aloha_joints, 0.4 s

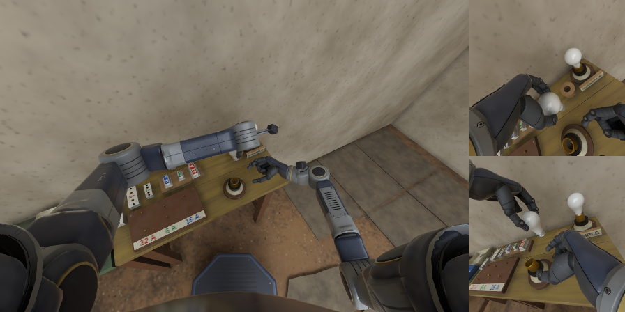R joints 68 19 -75 72 93 -62 -19, 454 -74 103, -24 87 -42, 96 27 0, 31, tips 15 15 125, 15 78 125, 6 44 74, -9 40 66, -21 39 60. L joints 7 61 -83 82 23 -93 90, 525 -4 173, 0 0 -100, -94 -33 0, 48, tips 15 -14 124, 24 -77 125, 6 -77 125, -10 -41 57, -22 -41 52. Torso joints 688. Base. Head 0 55. Camera 106 -1 737, 56 0 -83, 0 -100 0
[0.130, 1.063, -1.455, 1.437, 0.399, -1.619, 1.577, 0.50, 0.015, -0.014, 0.124, 0.024, -0.077, 0.125, 0.006, -0.077, 0.125, -0.010, -0.041, 0.057, -0.022, -0.041, 0.052, 1.194, 0.339, -1.310, 1.258, 1.624, -1.076, -0.337, 0.32, 0.015, 0.015, 0.125, 0.015, 0.078, 0.125, 0.006, 0.044, 0.074, -0.009, 0.040, 0.066, -0.021, 0.039, 0.060, 0.688, 0.000, 0.000, 0.000, 0.000, 0.969]

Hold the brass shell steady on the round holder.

[0.129, 0.959, -1.510, 1.650, 0.329, -1.858, 1.789, 0.35, 0.015, -0.026, 0.122, 0.023, -0.071, 0.125, 0.006, -0.070, 0.124, -0.010, -0.043, 0.056, -0.021, -0.041, 0.051, 1.125, 0.310, -1.259, 1.139, 1.754, -1.085, -0.426, 0.32, 0.015, 0.016, 0.125, 0.015, 0.078, 0.125, 0.006, 0.044, 0.075, -0.010, 0.040, 0.066, -0.021, 0.038, 0.060, 0.688, 0.000, 0.000, 0.000, 0.002, 0.967]
